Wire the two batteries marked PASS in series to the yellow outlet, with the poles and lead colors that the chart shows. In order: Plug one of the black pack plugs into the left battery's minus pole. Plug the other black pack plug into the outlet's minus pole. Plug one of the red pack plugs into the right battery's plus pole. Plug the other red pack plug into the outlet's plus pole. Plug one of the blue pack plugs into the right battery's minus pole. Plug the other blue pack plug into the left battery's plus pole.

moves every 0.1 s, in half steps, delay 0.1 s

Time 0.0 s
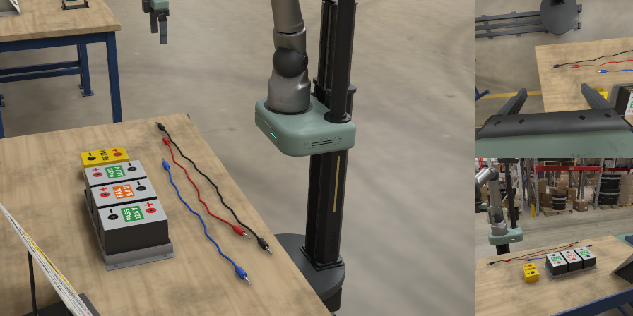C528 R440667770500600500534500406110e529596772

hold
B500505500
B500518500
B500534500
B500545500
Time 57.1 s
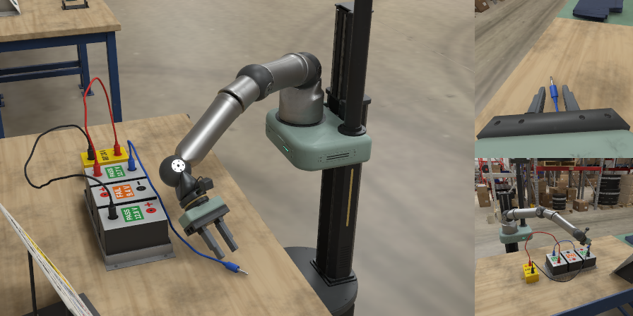C528 R497736573555564446430500428033e513670676

R509528492
R505522494
R503512497
R501508498
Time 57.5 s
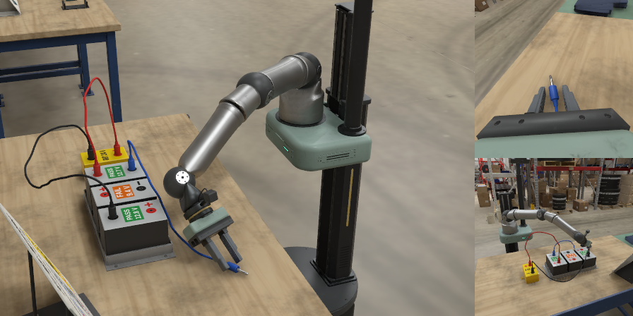C528 R499742571555564446430500428033e513674675

R500504500
hold
hold
R500500500500500500467
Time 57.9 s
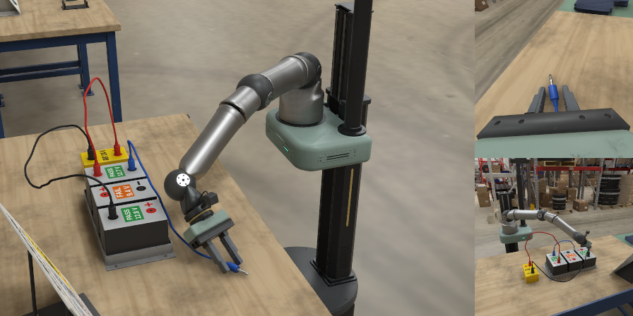C528 R499742571555564446430500428033e513674675

hold
hold
hold
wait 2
R499490502502500501500
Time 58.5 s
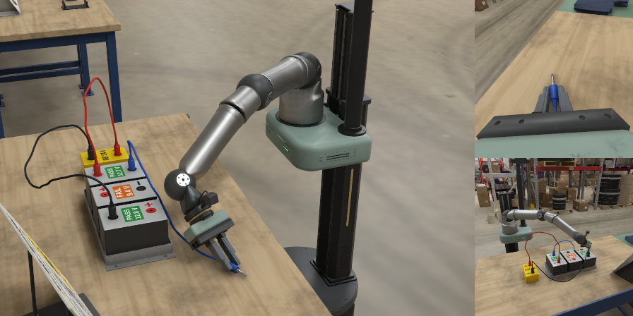C528 R499742571555564446430500428017e513674675

R497478507503498503500
R491462521510494510500
R484452536518490519500
R476446558526482531500
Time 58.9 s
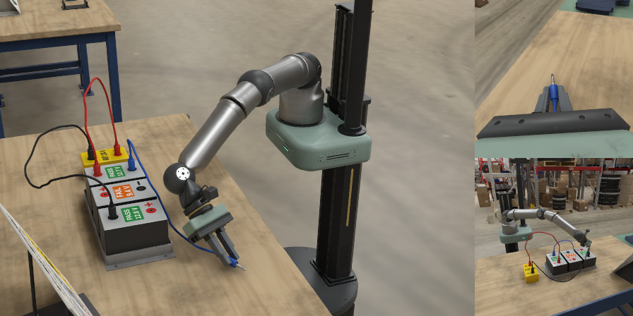C528 R498736575553570451432500426017e515667676

R468446575533476542500e541442500
R461446577535474546500e545452498
R461448571534472548500
R454448563531472551500
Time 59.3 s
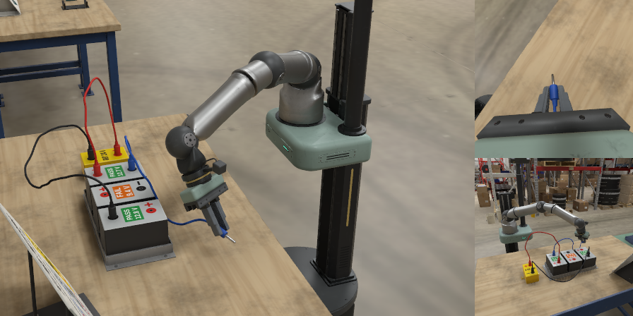C528 R491725590534591478446499416017e524655676

R451446555528472551500
R445448543525470551500
R437450531521470553500
R429454518519470556500
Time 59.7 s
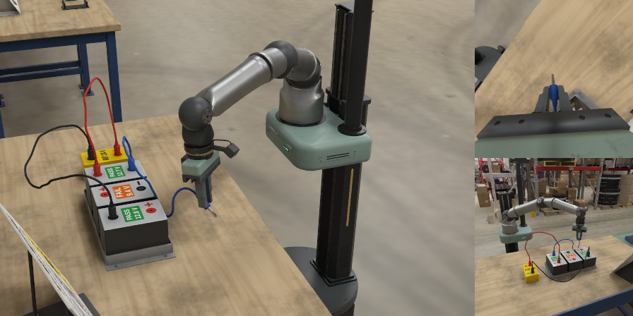C528 R479713601499600500466499406017e532650675

R421458509516470557500
R413468497512472556500
R411478490509472556500
R422494486505476551500
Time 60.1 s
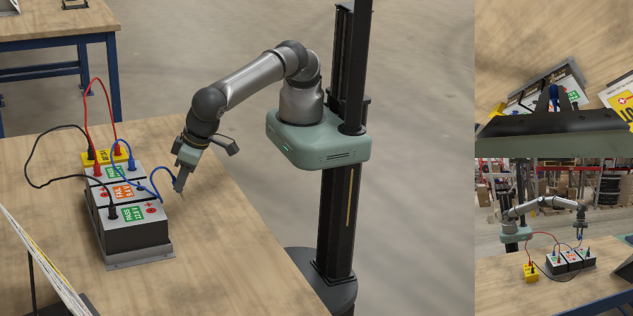C528 R461705602458591505487500401017e537652673

R436506484501482540500
R459514487501488524500
R479520494501494511500
R494512498
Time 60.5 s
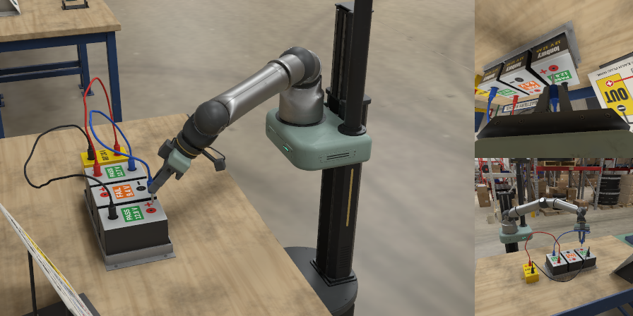C528 R449706599437578501499500400017e540655672

hold
R500502500499500502500
hold
hold
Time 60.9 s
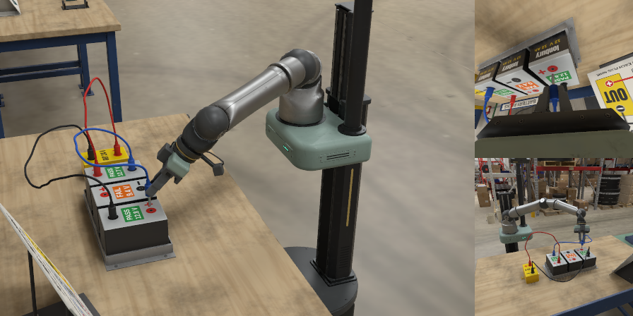C528 R449707599436577500500500400017e541655671

hold
hold
hold
hold
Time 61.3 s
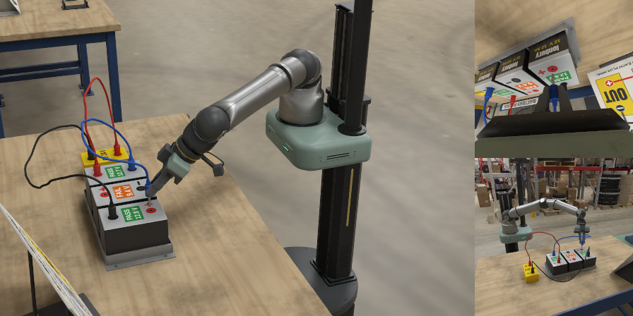C528 R449707599436577500500500400017e541655671

hold
hold
hold
hold
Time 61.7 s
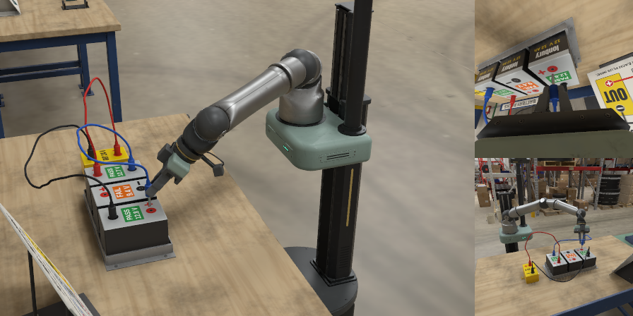C528 R449707599436577500500500400017e541655671

hold
hold
hold
R503508500
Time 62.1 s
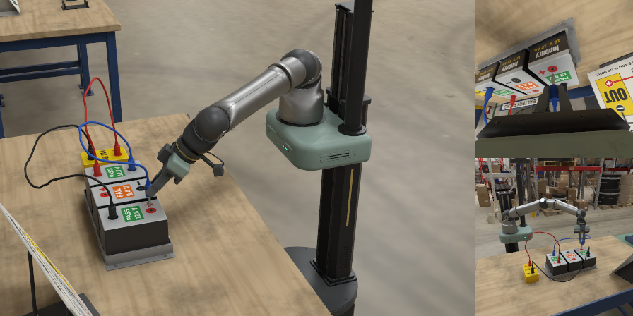C528 R449707599436577500500500400017e541655671

R503516500
R503520500
R500520500e507514495
R500526500
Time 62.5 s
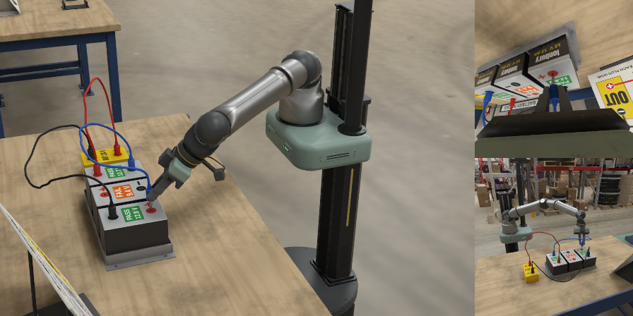C528 R450711599436577500500500400017e542657671

R500532500
R499536502
R499540502
R500536500
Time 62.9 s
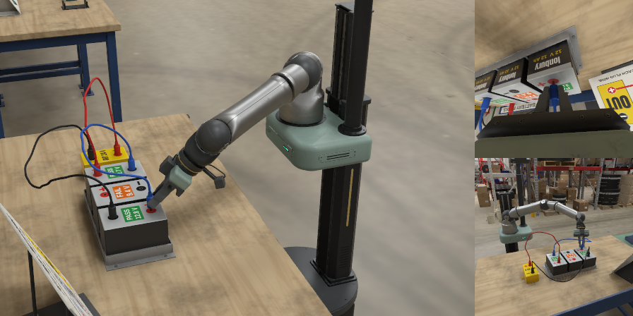C528 R450717599435576499500499400017e543660670

R498528499
R497510500
R497502500
R497496500
